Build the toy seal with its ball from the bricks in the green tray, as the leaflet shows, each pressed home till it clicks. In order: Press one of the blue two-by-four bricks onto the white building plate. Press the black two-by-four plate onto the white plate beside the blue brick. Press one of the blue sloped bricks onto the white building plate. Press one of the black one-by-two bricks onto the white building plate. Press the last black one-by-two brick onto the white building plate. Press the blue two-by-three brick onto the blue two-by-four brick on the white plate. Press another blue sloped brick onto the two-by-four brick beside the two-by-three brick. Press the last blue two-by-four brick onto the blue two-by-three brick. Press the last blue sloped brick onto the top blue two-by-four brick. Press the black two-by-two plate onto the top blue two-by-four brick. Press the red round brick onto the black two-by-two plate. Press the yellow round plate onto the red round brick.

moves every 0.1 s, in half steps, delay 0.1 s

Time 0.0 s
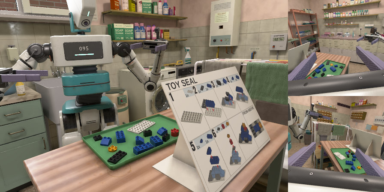C515 R400527442596507526526500403128e306555486 L499505501456507410410490543128e509569586

hold
B505500497
B517500488
B533499478
B545499471
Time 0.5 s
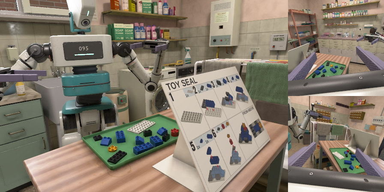C515 R398527438597507523524499403128e306555485 L499505494454507411411490545128e510569581

R499502496 L499502494 B550499468
B548499469
B539499474
B524499484
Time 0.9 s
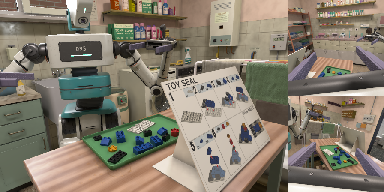C515 R393527417599507513513500401128e306555472 L499505462445507417416490554128e520569546

R501498504 L501498506
hold
hold
hold
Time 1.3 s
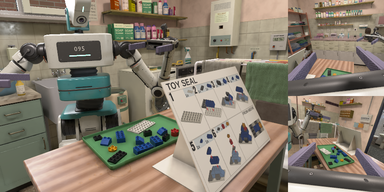C515 R392527416599507513513499401128e306555471 L499505460444507417417490555128e520569543

hold
hold
L515498482494500499500
L532496459488500500500
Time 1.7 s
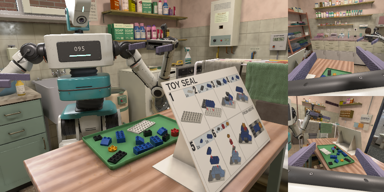C515 R392527416599507513513500401128e306555472 L500505459445506417417491555128e520569542

L550494436490498500500
L563492422494498501500
L570492415502498500500
L572494413514496500500
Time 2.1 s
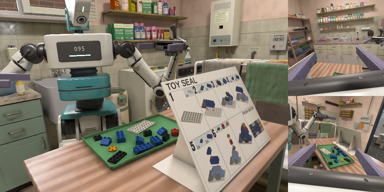C515 R392527416599507513513500401128e306555472 L511504445444501417417493555128e524567536

L570494413526494503500
L570496415534490502500
L566500424538488503500
L558504437540486503500e556390481
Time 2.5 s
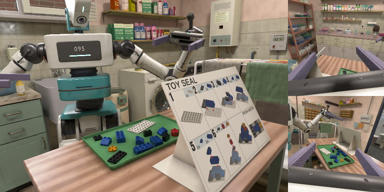C515 R392527416599507513513500401128e306555472 L526503426447518417415482550128e540549530

L550506448538484501500e540402483
L546506457535482500500e527416476
L545508465535480500500e514440458
L544510467536478500500e503456436
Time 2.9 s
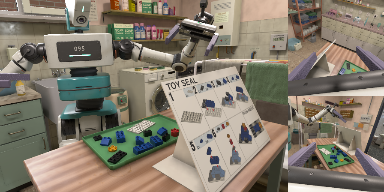C515 R392527416599507513513500401128e306555472 L538505414458544421410468530128e550525522

L542510467536478500500
L542512471537478498500
L538512478535476498500
L536510482533474496500
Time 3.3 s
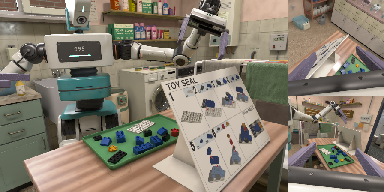C515 R392527416599507513513500401128e306555471 L546507408468563429408463508128e549518509

L535512484534472494500
L533512487534470494500
L530510491532470493500
L530510493530470493500
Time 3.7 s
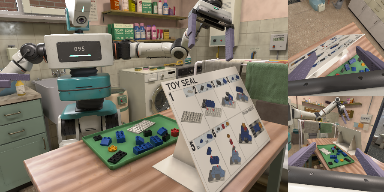C515 R392527416599507513513500401128e306555472 L554510405487583445408469475128e544505494

L527510497528470491500
L522508500526470490500
L520506502526468488500
L518506503526468488500
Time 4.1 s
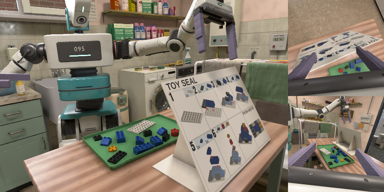C515 R392527416599507513513500401128e306555471 L559512405504593463416483449128e537497485

L513506506524470488500
L511504508522472488500
L507502507518476489500
L503500507514480492500
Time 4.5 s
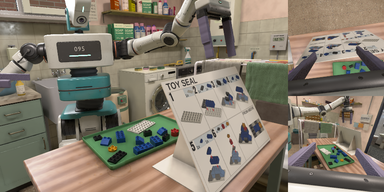C515 R392527416599507513513500401128e306555471 L562513406518597482428500431128e530490478

L501500504507486495500
L502500502503494496500
hold
L498500500500502500500
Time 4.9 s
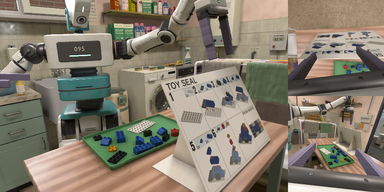C515 R392527416599507513513500401128e306555471 L562513407522597487433505426128e528488476

hold
L489500504498500500500
L469502513496498497460e535510533
L447506523494494497460e547516553
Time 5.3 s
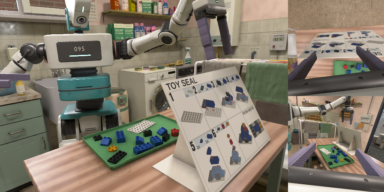C515 R392527415599507513513500401128e306555471 L559513408523596485433505426128e531490479

L428512530491494496460e547518553
L414516529489494494460e540514552
L406520526485492491480e530502546
L403524517483492491500e517488531
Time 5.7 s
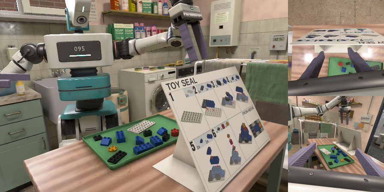C515 R392527416599507513513500401128e306555471 L544515413529593479437502423073e539493488

L401530509485492493500e505480517
L403536499487492496500e494472501
L404542491488492498500e483474483
L407546484492492501500e473474469
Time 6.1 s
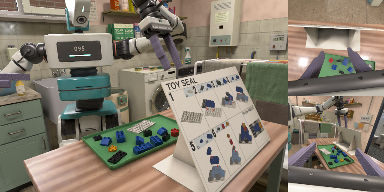C515 R392527416599507513513500401128e306555472 L522523415537588470442497419073e541489492

L410552478497494506500e467486458
L413558473504494511500e462502449
L418564467509494518500
L423568462512496522500
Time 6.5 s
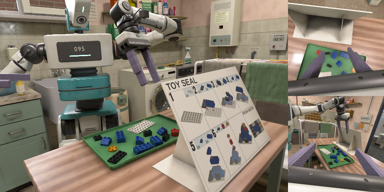C515 R392527416599507513513500401128e306555471 L501537408532591473447494415073e531487480

L430572461516498525500
L434576460520498526500
L440580459522500526500
L448582460520502526500
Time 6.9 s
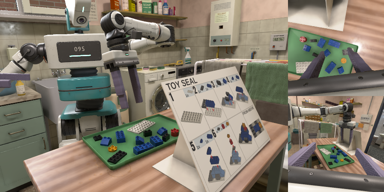C515 R392527416599507513513500401128e306555471 L486554400514598488450497414073e520495468

L456586462518500524500
L465590465513500517500
L475592471506502509500
L483582479503502507500
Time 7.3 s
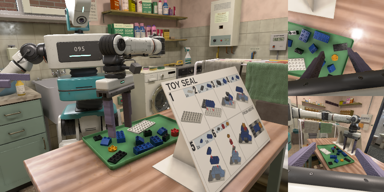C515 R392527415599507513513500401128e306555471 L478573392501600500450500414073e509507460

L494564489
L499542494
hold
L500502500
